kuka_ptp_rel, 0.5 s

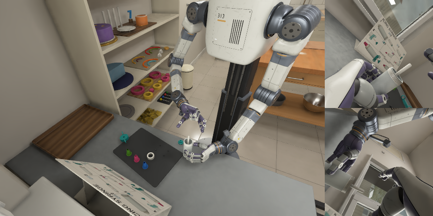R joints 2 29 -51 99 -40 22 -28, 409 47 203, 85 52 -6, -52 85 5, 96, tips 15 -12 123, 24 106 124, 6 106 125, -10 40 66, -22 39 60. L joints -12 -3 -3 62 -35 44 112, 438 64 80, 47 -88 0, -88 -47 -3, 36, tips 15 -20 124, 21 -71 125, 4 -71 125, -12 -72 121, -28 -68 109. Torso joints 897. Camera 840 399 787, -47 -61 -64, -76 65 -6

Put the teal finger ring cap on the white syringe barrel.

R: PTP_REL {A1 4.27, A2 8.30, A3 -5.70, A4 7.08, A5 4.24, A6 -19.61, A7 12.82}
R: GRIP(70.9)
R: SET_thumb({thumb_x 0.4, thumb_y 16.2, thumb_z 0.3})
R: SET_index({index_x -0.1, index_y -16.3, index_z 0.5})
R: SET_middle({middle_x 0.1, middle_y -14.2, middle_z 0.1})
L: GRIP(21.6)
L: SET_index({index_x 0.7, index_y -1.0, index_z 0.1})
L: SET_ring({ring_x -0.2, ring_y -1.0, ring_z 0.1})
